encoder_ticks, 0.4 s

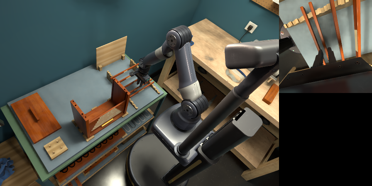R joints 2 48 100 0 32 -92, 465 -11 100, 0 0 -100, 100 1 0, 18. Torso joints 580. Base. Camera -63 687 1146, 36 -49 -79, -65 -74 17
2067,2589,3186,2049,2415,996,18,580,0,0,2048

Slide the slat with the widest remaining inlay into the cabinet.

2065,2607,3185,2048,2397,998,18,580,0,0,2048
